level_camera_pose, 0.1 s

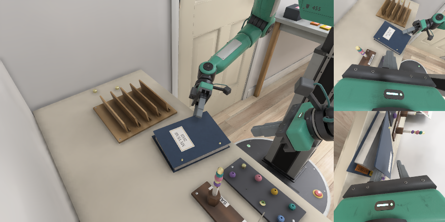R 96 555 573, -26 30 -92, 18 -92 -35, 43. L 209 396 360, -58 67 47, 63 0 77, 0. Base. Camera 617, -1 67 74, 100 2 0
R524639393474530408518408465043 L552599340442567547563500577000 B500500500

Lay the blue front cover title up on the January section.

R524639393472540413524415454043
